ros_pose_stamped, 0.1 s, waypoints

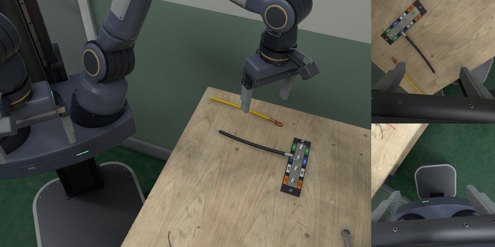R 377 4 304, 0 0 -100, 0 -100 0, 110. L 394 480 256, 0 0 -100, 3 -100 0, 92. Camera 842 101 796, -62 26 -74, 39 92 0
right_pose: {position: {x: 0.3769, y: 0.0036, z: 0.3040}, orientation: {x: 1.000, y: 0.000, z: -0.001, w: 0.001}}
right_gripper: {position: 0.1100}
left_pose: {position: {x: 0.3944, y: 0.4796, z: 0.2556}, orientation: {x: 1.000, y: 0.014, z: -0.001, w: 0.001}}
left_gripper: {position: 0.0920}

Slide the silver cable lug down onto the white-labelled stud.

right_pose: {position: {x: 0.3771, y: 0.0031, z: 0.3035}, orientation: {x: 1.000, y: 0.000, z: -0.001, w: 0.000}}
left_pose: {position: {x: 0.3929, y: 0.5019, z: 0.2356}, orientation: {x: 0.998, y: 0.062, z: 0.004, w: -0.001}}
left_gripper: {position: 0.0520}
